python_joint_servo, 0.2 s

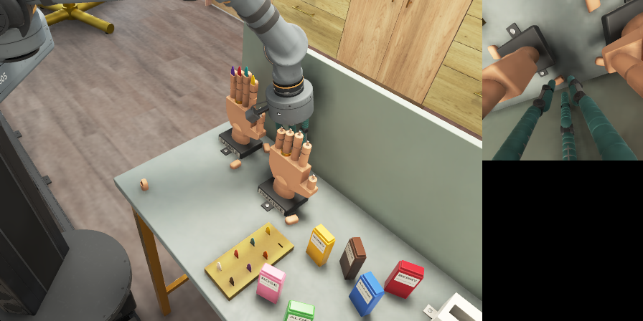R joints 13 -33 75 64 -16 34 -47, 712 130 55, 21 1 -98, -88 44 -18, 31. Torso joints 877. Base. Camera 625 -529 682, -5 70 -71, 99 11 4
arm.servo_j([0.218, -0.570, 1.303, 1.125, -0.273, 0.596, -0.816])
arm.gripper.move(0.031)
torso.move(0.877)
base.move(0.000, 0.000, 0.000)

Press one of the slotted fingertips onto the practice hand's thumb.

arm.servo_j([0.219, -0.571, 1.302, 1.126, -0.273, 0.596, -0.816])
